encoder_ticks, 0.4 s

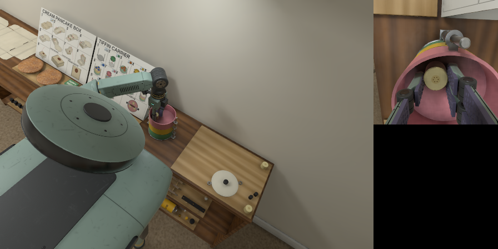R joints -84 104 70 123 67 99 -136, 576 124 133, 0 0 -100, 100 5 0, 30. Torso joints 553. Base. Camera -34 -275 1037, 57 21 -79, 52 -84 15
1090,3234,2841,3445,2809,3169,504,30,553,0,0,2048

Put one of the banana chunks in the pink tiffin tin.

1089,3231,2845,3447,2813,3167,504,45,553,0,0,2048
